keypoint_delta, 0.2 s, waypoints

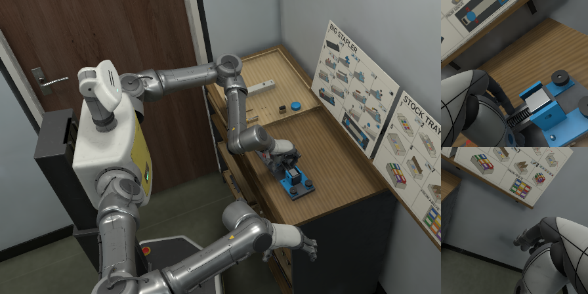R 30 1175 693, 0 100 0, 100 0 8, 104, tips 9 -10 133, 25 112 135, 7 113 135, -11 113 131. L 64 1382 1172, 0 100 0, -90 0 -44, 18, tips 16 -27 122, 17 -74 123, 7 -47 80, -11 -44 71. Base. Camera 1428, -10 72 68, 99 13 0

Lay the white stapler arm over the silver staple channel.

R500500500500500500500500500 L500488500497500499505500503t500500500i500500500m500499499r500500501 B500500500
